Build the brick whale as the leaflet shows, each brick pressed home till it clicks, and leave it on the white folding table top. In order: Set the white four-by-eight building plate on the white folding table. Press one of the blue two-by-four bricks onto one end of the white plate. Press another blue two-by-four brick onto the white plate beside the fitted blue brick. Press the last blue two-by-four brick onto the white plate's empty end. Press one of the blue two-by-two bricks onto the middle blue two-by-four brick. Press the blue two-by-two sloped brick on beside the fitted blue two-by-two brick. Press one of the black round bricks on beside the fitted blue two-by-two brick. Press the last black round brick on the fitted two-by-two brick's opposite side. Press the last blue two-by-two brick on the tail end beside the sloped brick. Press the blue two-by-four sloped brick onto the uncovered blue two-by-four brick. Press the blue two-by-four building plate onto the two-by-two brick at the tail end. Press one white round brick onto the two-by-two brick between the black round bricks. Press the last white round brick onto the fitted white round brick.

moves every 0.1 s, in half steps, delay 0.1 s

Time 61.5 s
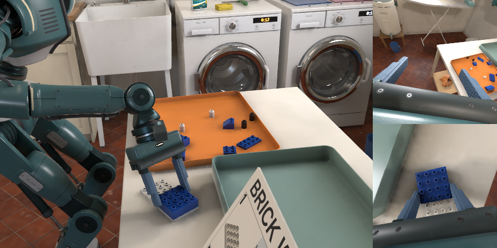C527 R487623406529589464421501439062e401561405 L478534609583550474468504405110e380532670

hold
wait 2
R498506501
R498502501502498503510
R498500501
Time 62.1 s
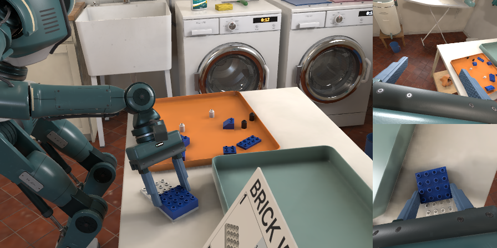C527 R487623406528589464421501439062e401561405 L479534609583550474468504405110e380532670

hold
hold
hold
hold
R498468501
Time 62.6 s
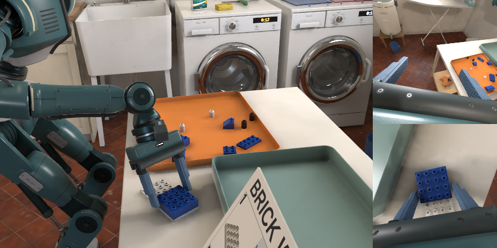C527 R487623406528589465421501439072e401561405 L479534609583550474468504405110e380532670

R500440510
R502442542500494500500
R502464577501490502478
R502482598501486502500
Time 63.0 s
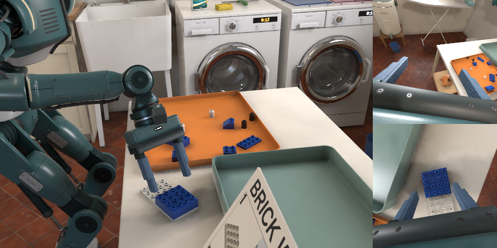C527 R487614410528589466422501437072e401559405 L479534609583550475468504405110e380531670

R503498607501484502500e533524516
R501504611501484502500e539528522
R501506611501484502500e545532527
R501506611504484502500
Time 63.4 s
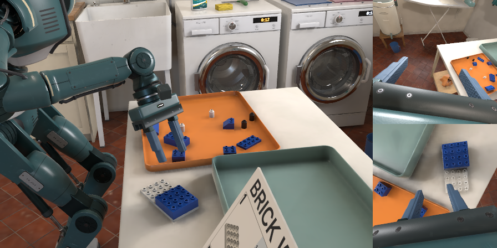C527 R487612432531590469430500429050e408564408 L479534609583550475468504405110e380531670

R501504611504484502500
R501504611501484502500
R502508605501486502500
R501520582501488502500
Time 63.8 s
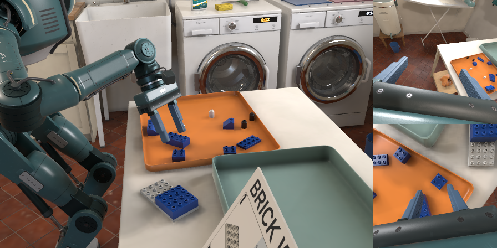C527 R487613456533591475439500421050e419572416 L479534609583550475468504405110e380531670

R500528553500492500500
R500520524
R500508507
hold
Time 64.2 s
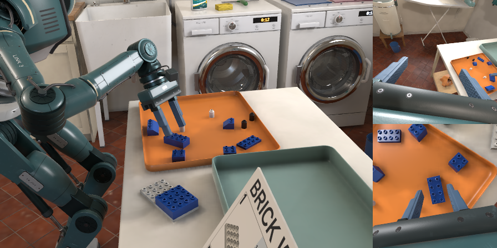C527 R487617469534591477444500417050e424577423 L479534609583550475468504405110e380531670

hold
R502512496501498502500
R504524492
R503530493
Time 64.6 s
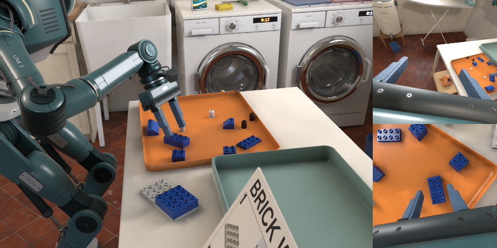C527 R488618469534591477444500417050e424577422 L479534609583550474468504405110e380532670

R502524499
R501514502
hold
hold
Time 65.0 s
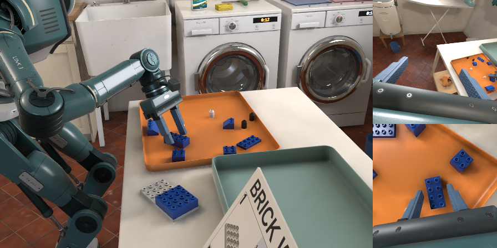C527 R488623468534591478444500417050e423579423 L479534609583550474468504405110e380532670

R500500500500500500460
R500500500500500500460
R500500500500500500460
R500500500500500500464
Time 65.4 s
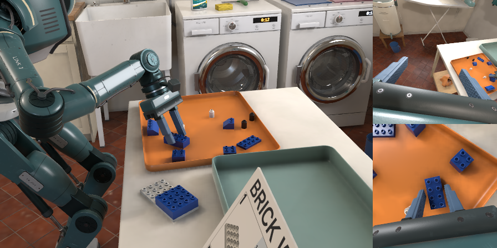C527 R488623468534591478444500417036e423579422 L479534609583550474468504405110e380532670

hold
hold
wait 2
R500470500
R499442496
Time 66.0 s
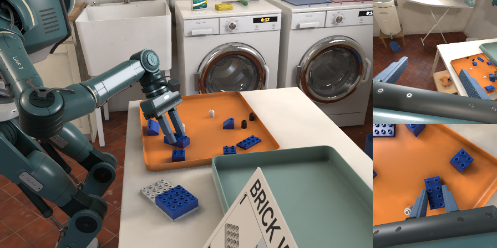C527 R488623468534591478444500417030e423579423 L479534609583550474468504405110e380532670

R495434472500504500500
R490444444500510500500
R488466419500516500500
R485488404501518502500
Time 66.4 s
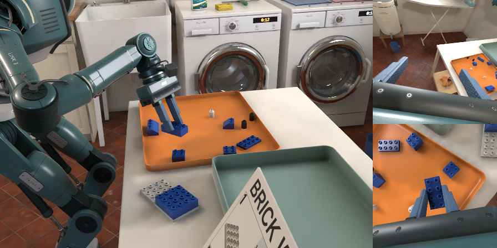C527 R487611462533591476442500419030e422573418 L479534609583550474468504405110e380532670

R482500396501518502500
R481500394500518500500
R482500396499520498500
R483500398500520500500
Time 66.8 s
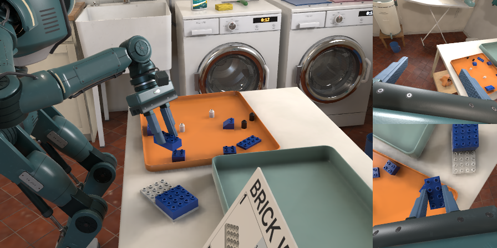C527 R484609440529592473431500428030e409565409 L479534609583550474468504405110e380532670

R484506399500518500500
R485512411500516500500
R490526444500510500500
R496534476
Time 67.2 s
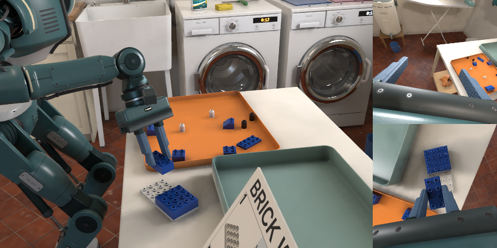C527 R480611419525592469422501438030e399556404 L479534609583550474468504405110e380532670

R498528494
R500512500
hold
hold
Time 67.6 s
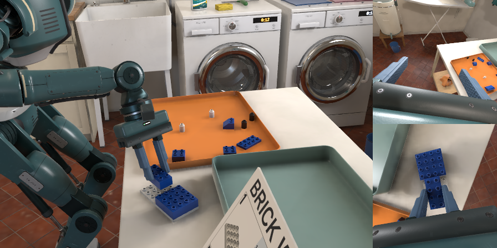C527 R480616416525592469421501439030e398556403 L479534609583550474468504405110e380532670

R500508500
R500518500
R502522499
R502520499
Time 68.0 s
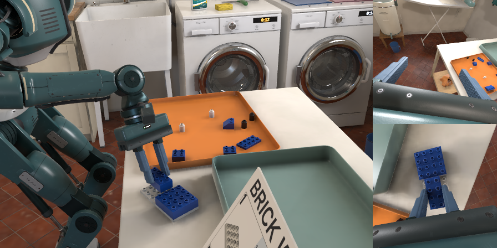C527 R480618416525592469421501439030e398557404 L479534609583550474468504405110e380532670

R502514499
R500510500
R500510500
R500508500
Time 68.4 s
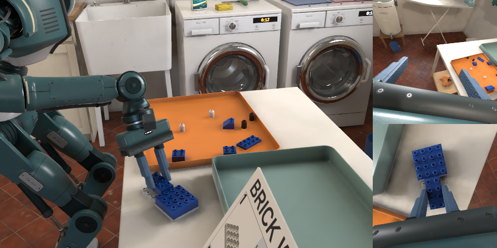C527 R480621416525592469421501439030e399558404 L479534609583550474468504405110e380532670

R500506500
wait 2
R500500500
R500496500
R499496498
hold
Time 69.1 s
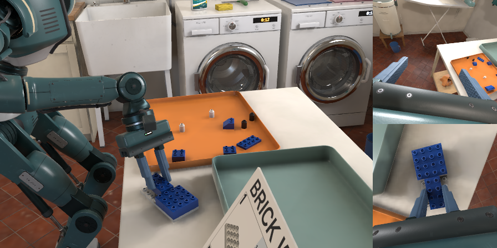C527 R480621416525592469421501439030e399558404 L479534609583550474468504405110e380532670

hold
R500502500
R500504500
R500508500
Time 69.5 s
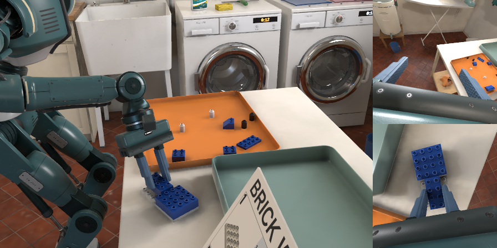C527 R480621416525592469421501439030e398558404 L479534609583550474468504405110e380532670

R498518501501502502500
R497528502502500503500
R495538503503500505500
R493546505505500507500
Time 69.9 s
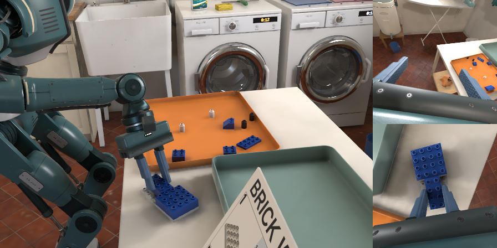C527 R480622416525591468421501439031e399559404 L478534609583549474468504405110e380532670

R492542503
R492540503
R495526503503500505500
R498512501502500503500
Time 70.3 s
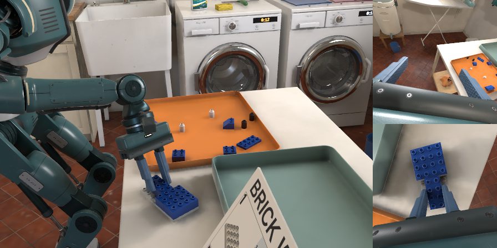C527 R480623416525591468421501439030e399559404 L478534609583549474468504405110e380532670

R498508501
hold
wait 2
R498504501
R498500501501500502510
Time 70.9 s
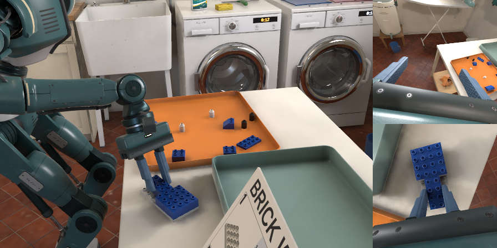C527 R480623416525591468421501439030e399559404 L479534609583550474468504405110e380532670

hold
hold
hold
hold
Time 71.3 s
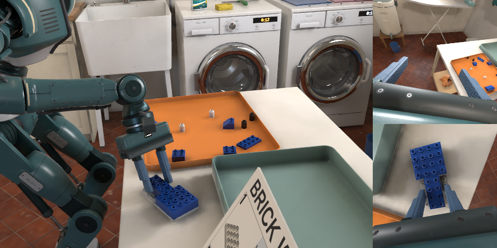C527 R480623416525592469421501439040e399559404 L479534609583550474468504405110e380532670

hold
R500470500
R505444504501504502500
R528442522503514501500e534510511
R550460541503522501506
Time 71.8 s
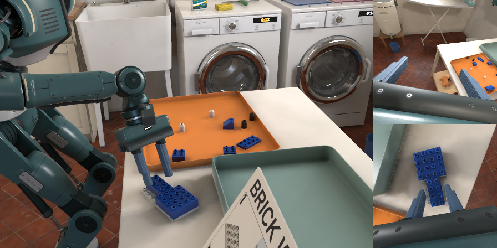C527 R480617416524592469420500440040e399558404 L479534609583550474468504405110e380532670

R566482554501530502500
R570498559501534502500
R571504561500534500500
R571506561500534500500
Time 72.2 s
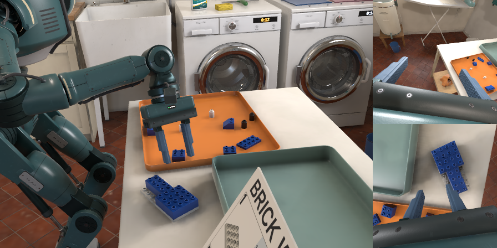C527 R493612427516593466409500458046e417568413 L479534609583550475468504405110e380531670

R572506562500534500500e591504576
R572506562500534500500e589482577
R572504559502534499500e584476583
R569508557502532499500e573482593
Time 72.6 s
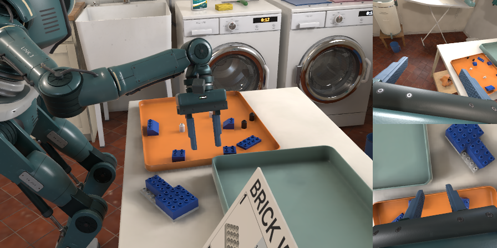C527 R508613440506593464402500482046e437569430 L479534609583550475468504405110e380531670

R552518544502524499500
R533528526501516497500
R517524510
hold
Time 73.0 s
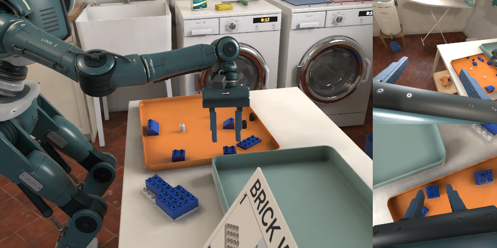C527 R520616449499593464400500502046e449567447 L479534609583550475468504405110e380531670

hold
hold
hold
hold
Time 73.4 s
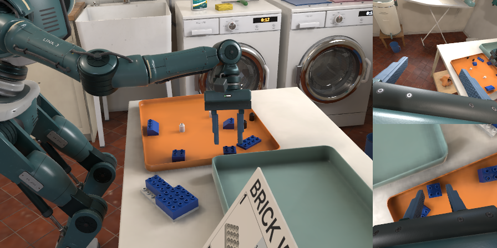C527 R521618450500593464400500502046e449567448 L479534609583550474468504405110e380532670

R500500500500500500493
hold
hold
hold
R502506499
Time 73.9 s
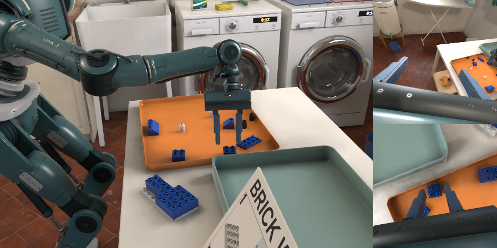C527 R521618450500593464400500502039e449567448 L479534609583550474468504405110e380532670

R505520497501502502500
R505528497
R504528499500502500500
R501520502
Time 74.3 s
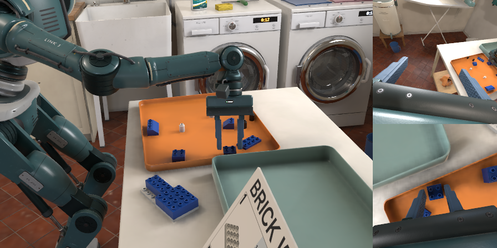C527 R521622449498594465400500503039e450568450 L479534609583550474468504405110e380532670

R500510500
hold
hold
R500500500500500500461
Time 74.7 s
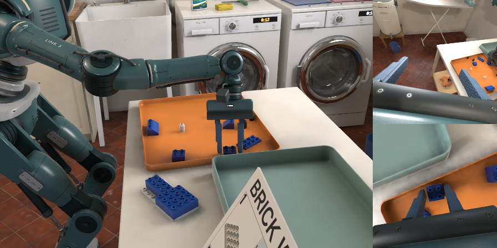C527 R522624449499593464400500504039e450569451 L479534609583550474468504405110e380532670

hold
hold
hold
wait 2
R500466500
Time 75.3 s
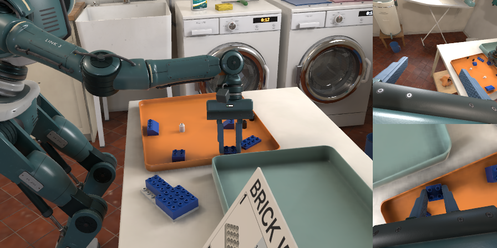C527 R522624449498593464400500504030e450569451 L479534609583550474468504405110e380532670

R497436495500498500500
R479430473500488500500
R459444451500478500500
R445468431501470502500
